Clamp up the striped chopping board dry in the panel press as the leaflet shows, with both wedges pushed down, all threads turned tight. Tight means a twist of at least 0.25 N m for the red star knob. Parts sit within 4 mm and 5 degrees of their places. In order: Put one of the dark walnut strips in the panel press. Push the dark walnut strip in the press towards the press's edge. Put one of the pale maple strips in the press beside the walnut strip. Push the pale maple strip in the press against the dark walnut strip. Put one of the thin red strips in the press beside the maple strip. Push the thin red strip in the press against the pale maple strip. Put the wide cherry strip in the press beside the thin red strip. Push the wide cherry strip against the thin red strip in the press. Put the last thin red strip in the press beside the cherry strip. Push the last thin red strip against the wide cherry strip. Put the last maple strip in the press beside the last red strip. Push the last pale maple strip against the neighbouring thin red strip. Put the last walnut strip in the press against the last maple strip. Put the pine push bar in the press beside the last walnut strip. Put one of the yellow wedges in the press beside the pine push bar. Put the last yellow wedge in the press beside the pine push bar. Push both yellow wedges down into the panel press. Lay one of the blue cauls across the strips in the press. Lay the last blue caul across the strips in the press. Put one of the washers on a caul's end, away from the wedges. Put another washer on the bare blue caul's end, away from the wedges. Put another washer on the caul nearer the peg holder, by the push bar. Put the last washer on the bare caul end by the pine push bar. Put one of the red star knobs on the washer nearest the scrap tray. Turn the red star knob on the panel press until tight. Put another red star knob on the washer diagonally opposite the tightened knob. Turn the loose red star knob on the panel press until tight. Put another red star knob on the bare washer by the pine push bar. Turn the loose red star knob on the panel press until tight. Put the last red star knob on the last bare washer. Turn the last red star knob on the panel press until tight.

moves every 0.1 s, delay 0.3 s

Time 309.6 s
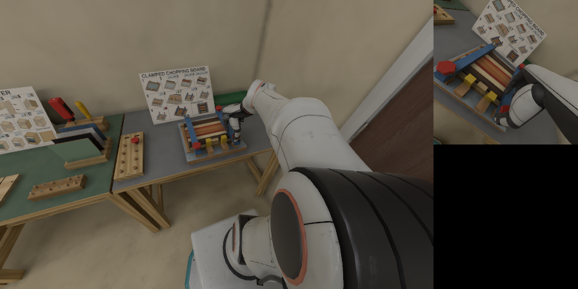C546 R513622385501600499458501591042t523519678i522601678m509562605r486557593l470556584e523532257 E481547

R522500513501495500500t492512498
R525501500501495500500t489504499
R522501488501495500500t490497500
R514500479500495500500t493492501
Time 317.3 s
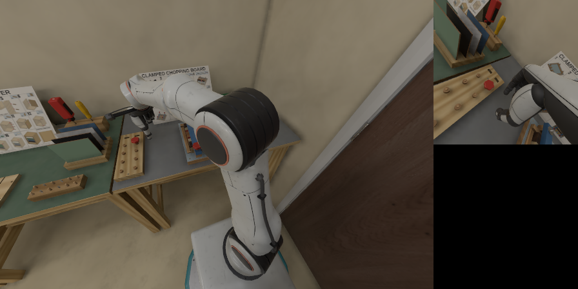C546 R406623385502600499432502574028t522532676i521601679m509562605r486557594l470555584e503536293 E481547

R492510501
hold
hold
hold
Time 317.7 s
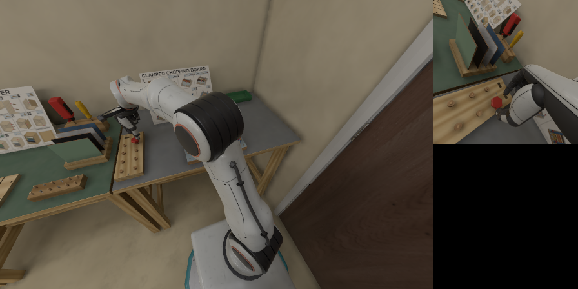C546 R390626385502600500420501560028t522532676i521601679m509562605r486557594l470555584e494542301 E481547

hold
hold
hold
hold
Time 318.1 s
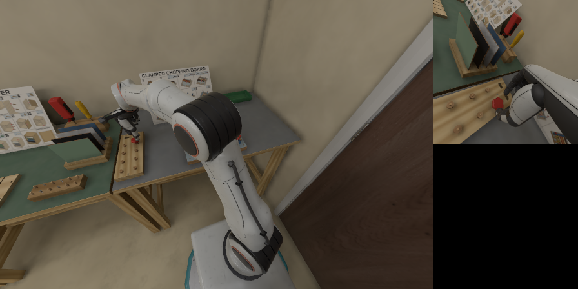C546 R389627385500600500420500560028t522532676i521601679m509562605r486557594l470555584e493542301 E481547

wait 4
R503505496500499500500
R503511494500498501500
R503513495
R502509498t500502500i500495499
R501505499t500508500i500493499
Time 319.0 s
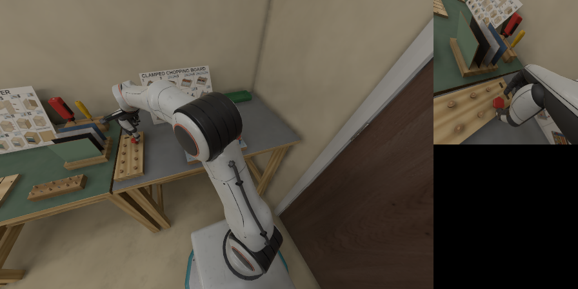C546 R390628385500600500420500559028t522532676i521601679m509562605r486557594l470555584e494542301 E481547

R501502500t500511501i500494500
Rt500508500i500496500
Rt500499500i500499500
Rt500502498i501495498m500500499r500500499l500500499
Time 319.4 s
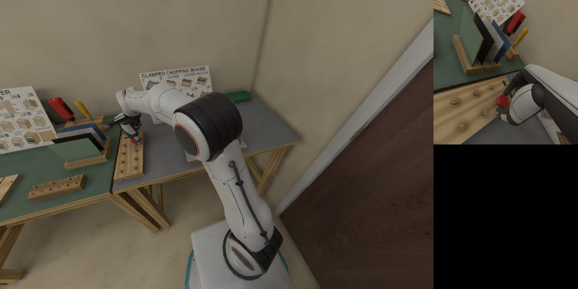C546 R390633384499600500419499558021t522537676i522596678m509562605r486557594l470555584e494542301 E481547

Rt500506498i501491498m500500495r500500496l500500496
R501498499t501510498i501490498l501500496
R502489500t501510498m500500495r500500496l501501496
R506479502t501511498i501491498m500500495r500500496l501501496
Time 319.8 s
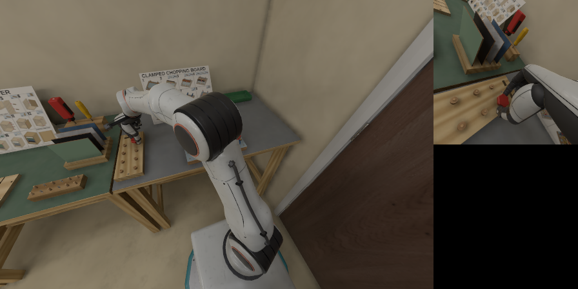C546 R390633384499600500419500558019t521538676i522594678m509562605r486557593l470556584e494542301 E481547

R519478512501498500500i501490498r500500496
R532483521500497500500m500500496r500501496l500501497
R541487526500497500500m500500496r500501496l500501497
R543489527500497500500
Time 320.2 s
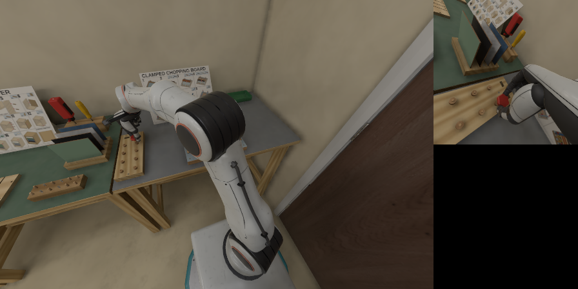C546 R392628385499600500419499558017t521539676i522593678m509562598r486557587l470556578e495541300 E481547

R543489527499497500500m500500496r499501496l500501497
R543489528499497500500
R543489528500497499500m500501497r499502498l500501498
R543489528500497499500
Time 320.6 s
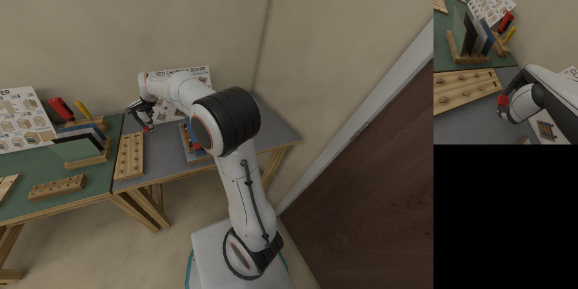C546 R408623396499600501416499554017t521539676i522593678m510562593r487557583l470558575e501540302 E481547

R543489528500497500500t502510498m500502498r500502499l500501499
R543490528500497500500
R543489527500497499500r500502499
R543489527500497499500
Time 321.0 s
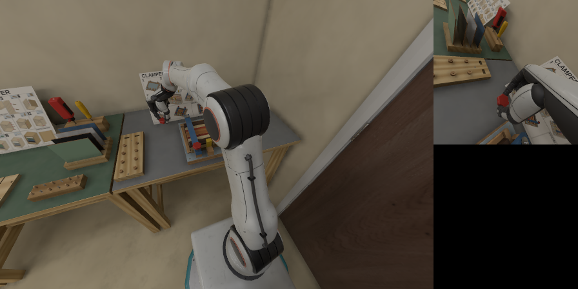C546 R424619407499600500414499550018t521539676i522593678m510563590r486559581l469559573e506540306 E481547

R541490526500497500500
R536492523499497500500
R523500515
R512507507500499499500
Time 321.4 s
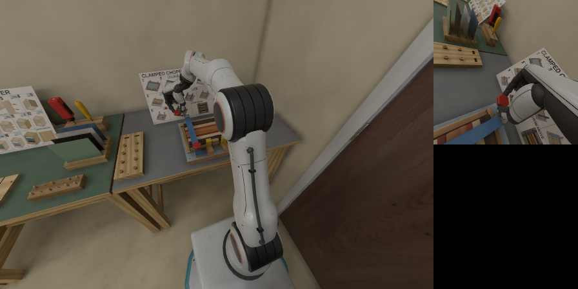C546 R444614421499600501411498545018t522539676i522593678m510564589r486561580l469560572e510542312 E481547

R504507501
hold
hold
hold
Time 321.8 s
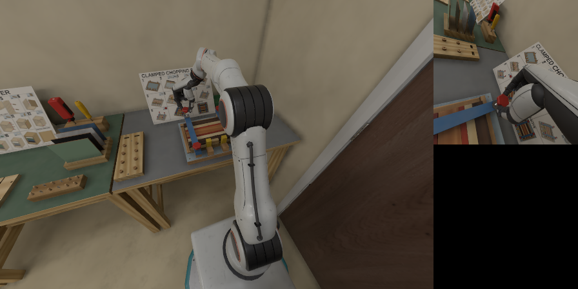C546 R453615427498600500410499543018t522539676i522593678m510564589r486561580l469560572e513545318 E481547

hold
hold
R500499499
hold
R500499499
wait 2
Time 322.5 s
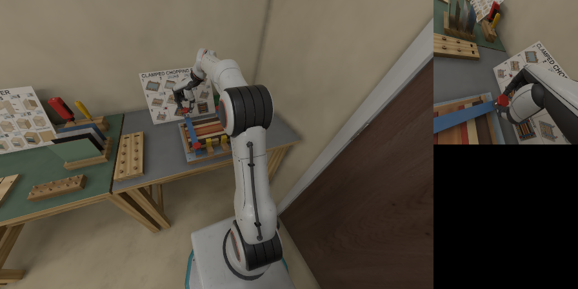C546 R453615427499600500410499543018t522539676i522593678m510564589r486561580l469560572e512545318 E481547

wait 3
R501500499
R501502499
R501503498
R501504498501501500500
R500504499
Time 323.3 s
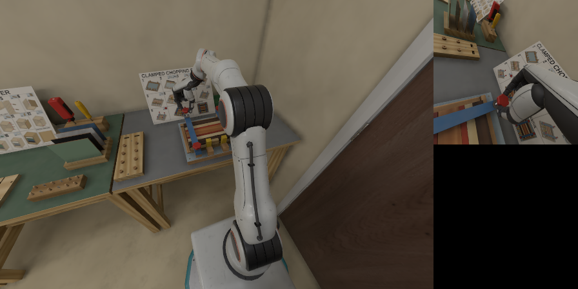C546 R452616427499600500410499543018t522539676i522593678m510564589r486561580l469560572e512545318 E481547

R500504499
R501504499
R501504499
R501504499
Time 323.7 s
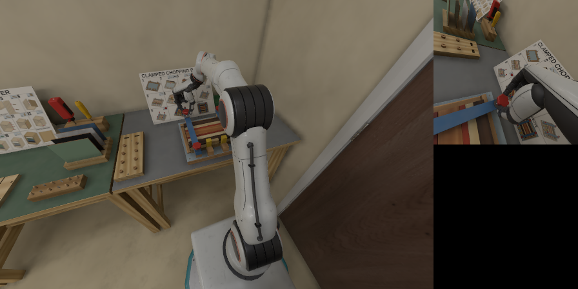C546 R452618427499600501410499544018t522539676i522593678m510564589r486561580l469560572e512544317 E481547

R501504499
R501503499
hold
hold
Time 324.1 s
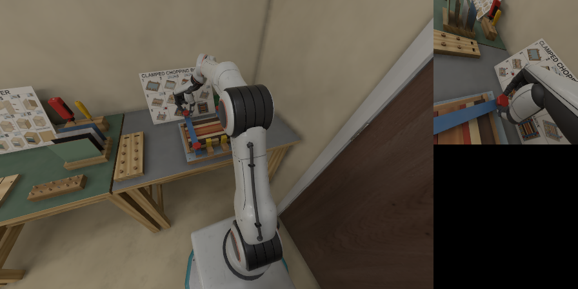C546 R452620427499600501410499544018t522539676i522593678m510564589r486561580l469560572e512545317 E481547

R500499499
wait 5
R501499500500512500500t502520494i503481494m500499502r500500501l501499501
R501499500500525500500t503534489i505468488l501499502
R500499499501530500500t504539486i506463485l501500501
R500499499501529500500t504540485i506463485m500501500r499500499
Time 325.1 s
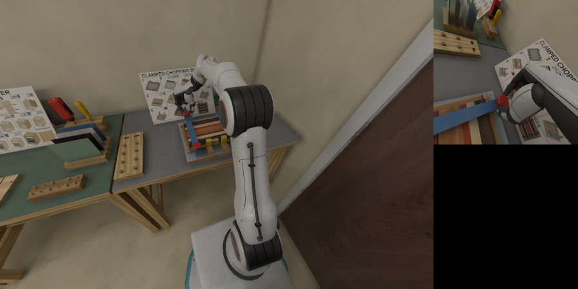C546 R452620426499600501410499544018t522539676i522593678m510564589r486561580l469560572e512544317 E481547

R500498499501526500500m500501499l500501499
R500498499501525500500l500500499
R500499499501525500500t508539486i504463485r500501499
R500498500501525500500
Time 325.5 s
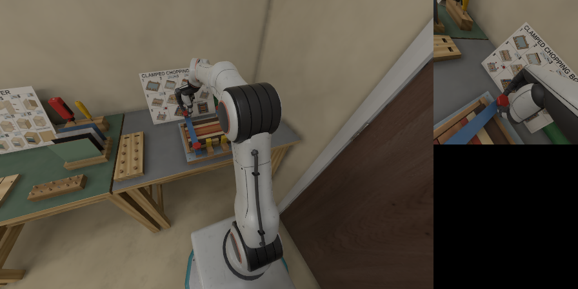C546 R453621427499600500434499575016t520540676i523592677m510563590r486561581l469559573e512540308 E481547

R499499500500525500500
R499499499500525499500t511538486i502464485
R499499499500525499500
R500499500501519499500t506520495i503481495
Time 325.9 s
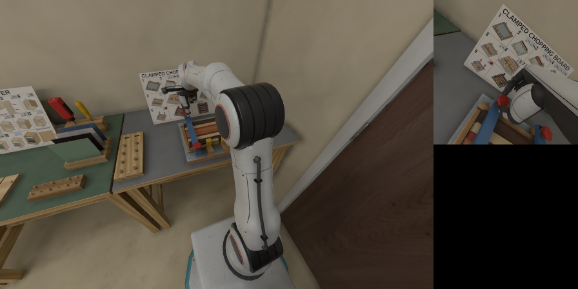C546 R453621426498600500467499594016t517541676i526591678m510564590r486561580l469559572e511538304 E481547

R500498500501510499500t497500500i503498500
Ri503501500
Rt498499500i502501500
R500499499t500500499i502502500
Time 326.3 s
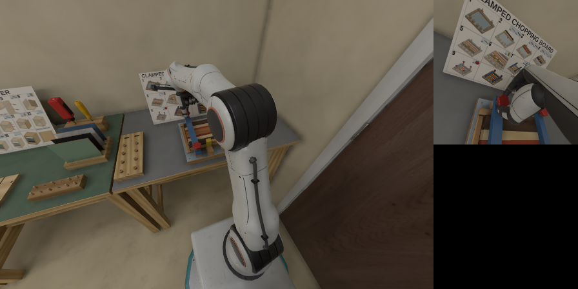C546 R453621426499600501501499600017t520540676i521591677m510564589r486561580l469559572e507539303 E481547

Rt500499499i502502500
Rt502494499i500507500m500499506r500497504l501498504
Rt504493500i498507500m499499508r500498504
Rt504496501i497504500m499500508r500497509l501497508
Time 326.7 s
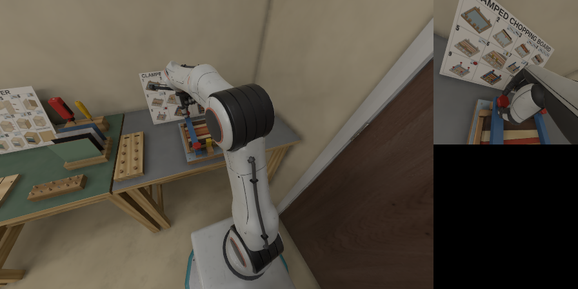C546 R452620427499600501503499600021t517537677i525594678m510564589r486561580l469559572e507539304 E481547

Ri497501500m499500508r500500506l500499505
R496499505500499500500m500499507r500499504
R487499514500497500500m500498506r500500503l501500502
R483500521499496500500t500501500i499500500m500500503r500500503l501500502
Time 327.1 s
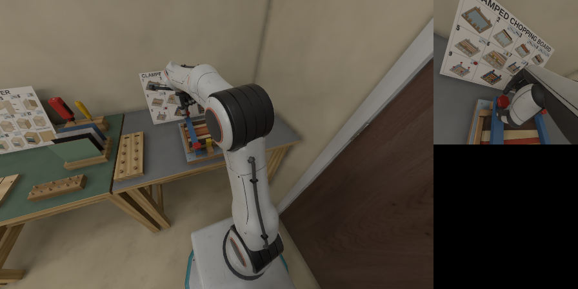C546 R452620426500600501503499600030t520531676i524601678m509563597r486559585l469557577e507539304 E481547

R488500523500496500500t501504500m500500502r500500503l501500502
R498500523500496500500t501507499r500500503l500500503
R509499522500495500500t499508499r500499502
R517499517501495500500t498508499r500499502
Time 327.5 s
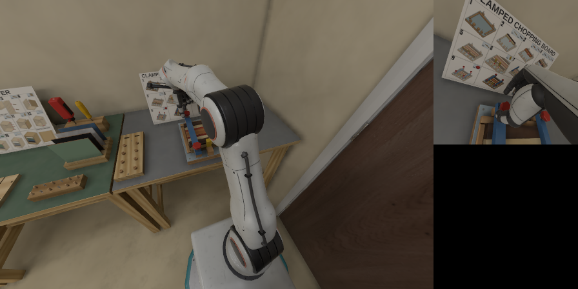C546 R448620432500600500499500600034t521527677i522601678m509561604r486558590l469556582e504542309 E481547

R524499508501495500500t494504499
R525500496501495501500t492500500
R521500485501495501500t492495500l501499500
R511500478501495500500t494492501
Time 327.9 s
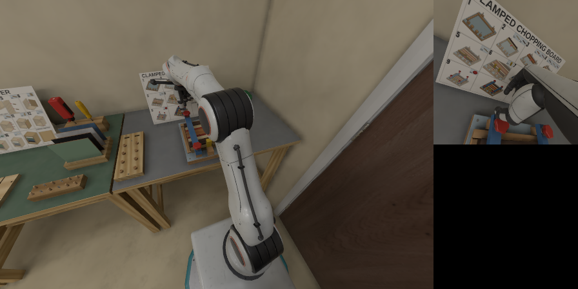C546 R449621440501600499493501600025t527536676i522601678m509561605r486557594l469556584e503546316 E481547

R500501476500495500500t498489502
R490501478499496500500t502488502
R483501483499496500500t506488502
R478501491500496500500t510492502
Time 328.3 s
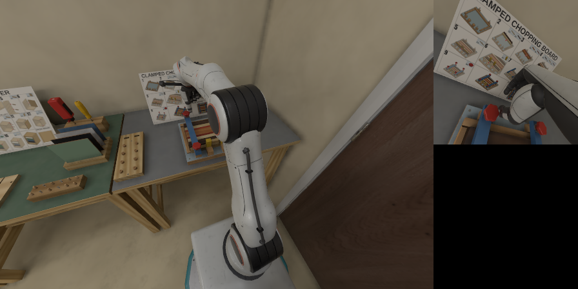C546 R456620438500600500487500599018t518542675i522601678m509561605r486557594l470555585e507542310 E481547

R476500499500496500500t513499501
R480499508500496501500t512506500
R486500516500496501500t508511499
R496499520500496500500t504512499
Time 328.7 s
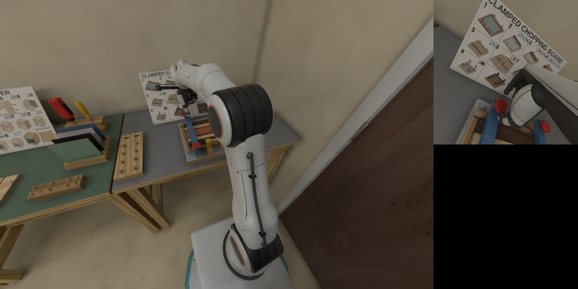C546 R451621431501600500479500598038t513522677i522601678m509561605r486557594l470555585e507540307 E481547

R506499521500495500500t500512499
R515498516501495501500t497510499
R523499508501495501500t493506499
R524499497501495501500t491501500
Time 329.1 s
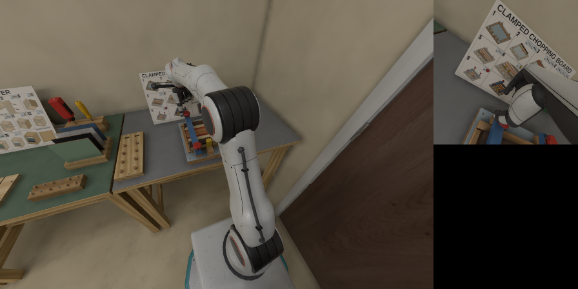C546 R444621436501600499473501596034t528527677i522601678m509561605r486557594l470555585e504545314 E481547

R521500487500495501500t491495501
R512501479500496500500t493490502
R502501476500496500500t497487502
R491501477500495500500t501486502
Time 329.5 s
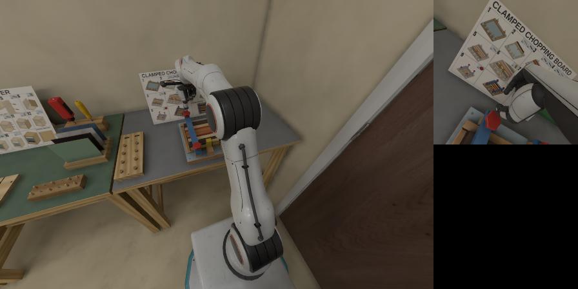C546 R451621440500600500466500594017t525543675i522601678m509561605r486557594l470555585e507545315 E481547

R484501481499495500500t506487502
R478501488499496500500t511492502
R476501497499496500500t513500501
R479500507500496500500t512507500
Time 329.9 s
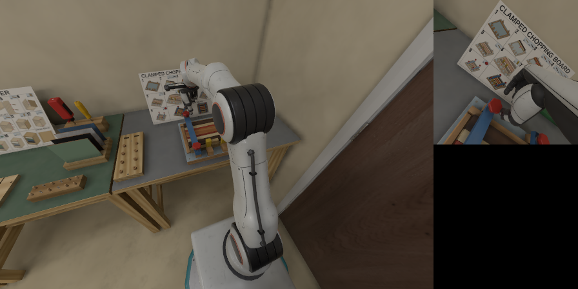C546 R453621432500600501460499591027t511534675i522601678m509561605r486557594l470555585e509541309 E481547

R485500515500496501500t507511499
R494499520500496501500t503513499
R505499521501496501500t499513499
R515498517501495501500t496510499
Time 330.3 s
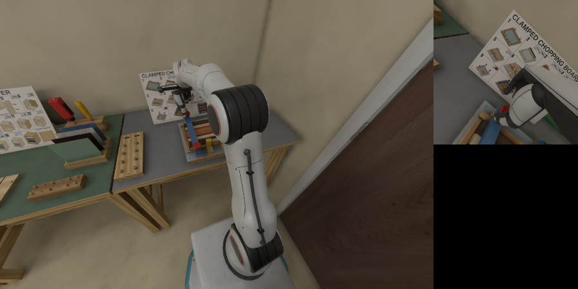C546 R444621431501600500454501589040t524520678i522601678m509561605r486557594l470555585e507542311 E481547

R523499508500495500500t492505499
R525500498500495500500t491500500
R522501487501495501500t491494501
R513501479500495501500t494490502
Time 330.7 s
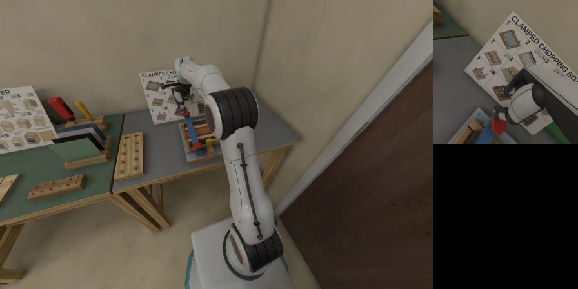C546 R444621439501600500448501586023t530537676i522601678m509561605r486557594l470555585e506547318 E481547

R503501476500496500500t498486502
R493501477499496500500t502486502
R485501479499495500500t507489502
R479501487499496500500t511496502
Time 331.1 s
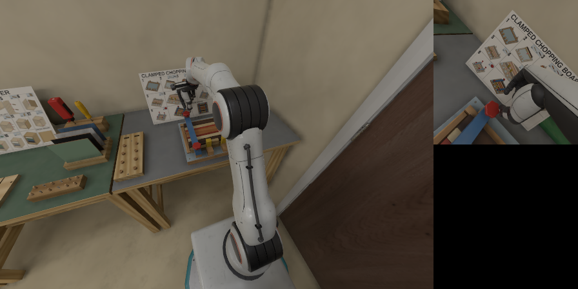C546 R452621436500600501442500582018t517542675i522601678m509561605r486557594l470555585e510544314 E481547

R476500496499496500500t512503501
R478500505500496500500t510509500
R483500514500496501500t506514499
R493499520500496501500t501515498
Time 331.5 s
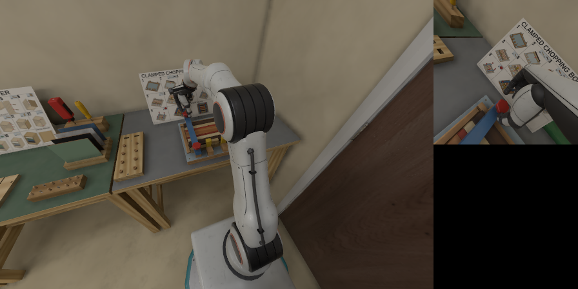C546 R449622429500600501437500578037t513523677i522601678m509561605r486557594l470555585e509542311 E481547

R505499522500495500500t497513498
R516499517501495500500t494508499
R523500509501495501500t492502500
R524500498501495501500t492497501
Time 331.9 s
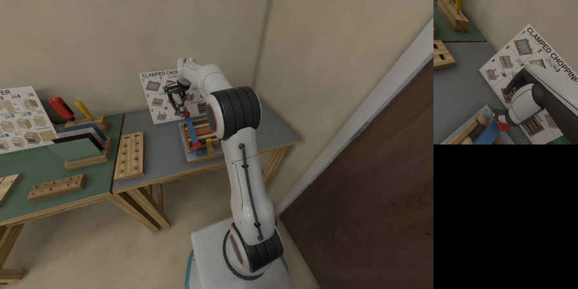C546 R440622433501600499432501574031t530530677i522601678m509561605r486557594l470555585e506546318 E481547

R522500488500495501500t493492501
R514500480500495500500t496488502
R505501476499496500500t500486502
R494501476499496500500t504487502
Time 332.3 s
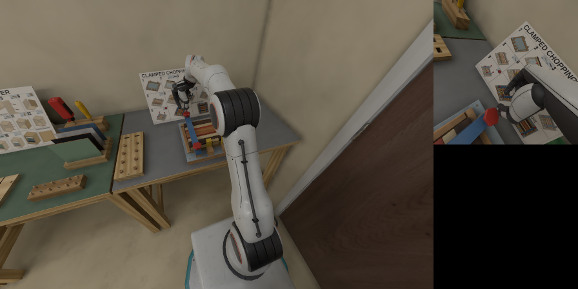C546 R447622438501600500427500568016t522545675i522601678m509561605r486557594l470555585e508548321 E481547

R486500478499496500500t508491502
R480500485499496500500t511498501
R477500494499496500500t511505500
R477500504499495500500t509511500
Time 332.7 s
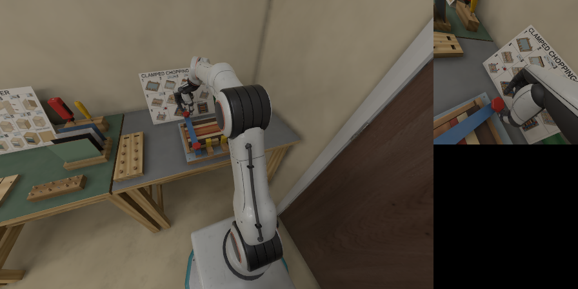C546 R450622430500600501423500563031t512529676i522601678m509561605r486557594l470555585e510544315 E481547

R481499513500495501500t505515499
R491499520500496501500t500519499
R502499524501496501500t495523498
R515500520501495500500t492514498
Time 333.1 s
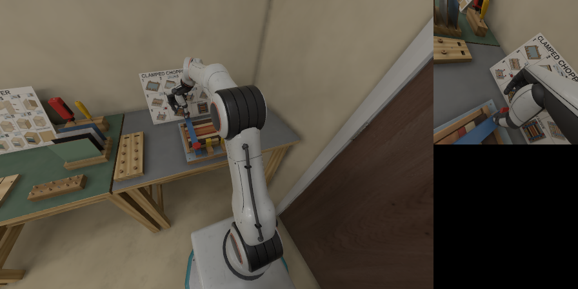C546 R442622428501600500418501558043t525517678i522601678m509561605r486557594l470555585e508545317 E481547

R523500510500495501500t492505499
R525499499500495501500t493498500
R523499489500495500500t495494501
R519500479500495500500t497488502
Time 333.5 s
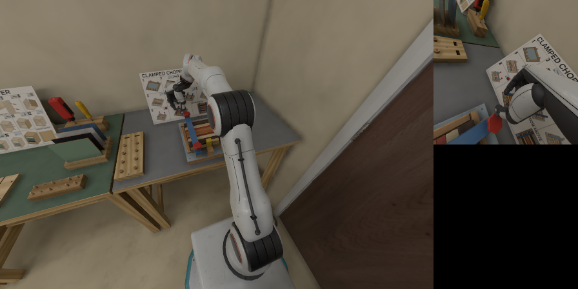C546 R441622436501600500415501553019t527541675i522601678m509561605r486557594l470555585e506552325 E481547

R514500472500496500500t501488502
R510500474499497500500t507495503i500495500
R504499485499500500500t508502502i500489500
Rt503500500i500488500
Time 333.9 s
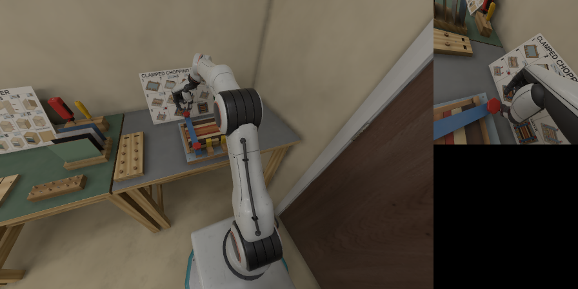C546 R450622433500600501411500546013t514547673i522601678m509561605r486557594l470555585e510549322 E481547

Rt502503499i500498499
R500500498t503519495i502487495m500500497r500501497l500501498
Rt505535489i504474490m500499495r500500496l501500496
Rt506541486i506465487m500500495r500500496l501501496
